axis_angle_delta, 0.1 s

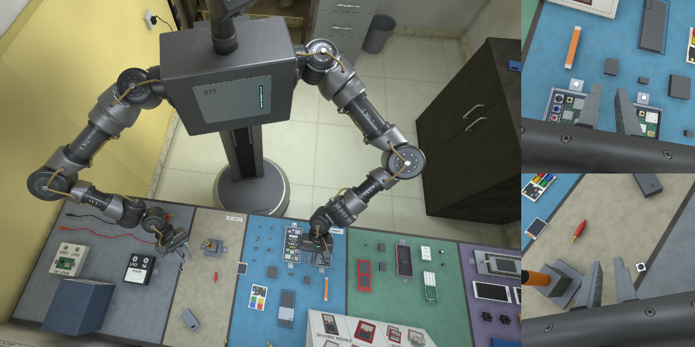R 489 -292 81, 61 28 -74, 41 -91 0, 16. L 587 183 76, 57 -19 -80, -32 -95 0, 19. Base. Camera 644 2 1113, -40 5 -91, 17 98 -3

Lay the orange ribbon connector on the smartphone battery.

right position: 0.0 0.0 0.0
left position: 3.5 0.8 -0.6; rotation: -0.23 -0.96 0.14 0.7
base: 0.0 0.0 0.0
